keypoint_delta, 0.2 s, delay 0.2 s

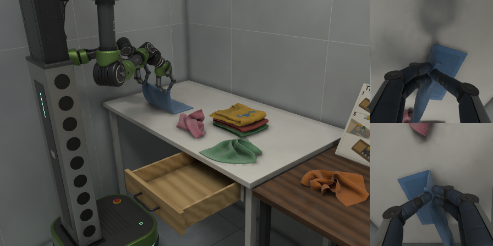R -118 565 1799, 10 99 13, -90 14 -41, 0, tips 0 -7 142, 12 9 144, -12 9 144. L -250 565 1972, 14 99 6, 64 -14 76, 0, tips 0 6 142, 12 -8 144, -12 -7 144. Base. Camera 1479, -2 38 92, 100 5 0

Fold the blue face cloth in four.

R534516526491503497491501497t500515492i500486494m500488495 L533515529495503492495501492t500486493i500512495m500513494 B500500500
